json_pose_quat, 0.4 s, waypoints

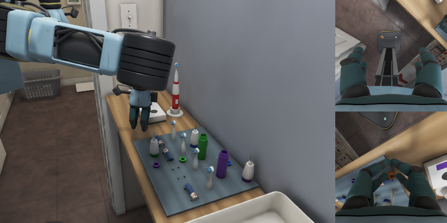R 354 -302 60, -9 3 -100, 88 48 -6, 0, tips 19 -8 131, 19 6 131, -19 18 131, -19 -16 131. L 283 -35 278, 0 0 -100, 0 -100 0, 112, tips 19 66 131, 19 -66 131, -19 -66 131, -19 66 131. Base. Camera -175 -763 494, 73 48 -48, 56 -83 2
{"right": {"position": [0.354, -0.302, 0.060], "rotation": [0.044, -0.512, -0.858, 0.009], "gripper": 0.000, "thumb": [0.019, -0.008, 0.131], "index": [0.019, 0.006, 0.131], "middle": [-0.019, 0.018, 0.131], "ring": [-0.019, -0.016, 0.131]}, "left": {"position": [0.283, -0.035, 0.278], "rotation": [0.001, -1.000, 0.000, 0.000], "gripper": 0.112, "thumb": [0.019, 0.066, 0.131], "index": [0.019, -0.066, 0.131], "middle": [-0.019, -0.066, 0.131], "ring": [-0.019, 0.066, 0.131]}, "base": [0.000, 0.000, 0.000]}

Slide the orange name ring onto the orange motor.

{"right": {"position": [0.440, -0.232, 0.120], "rotation": [0.093, -0.429, -0.898, 0.034], "thumb": [0.019, -0.006, 0.131], "index": [0.019, 0.004, 0.131], "middle": [-0.019, 0.017, 0.131], "ring": [-0.019, -0.014, 0.130]}, "left": {"rotation": [0.001, -1.000, 0.000, 0.001]}}
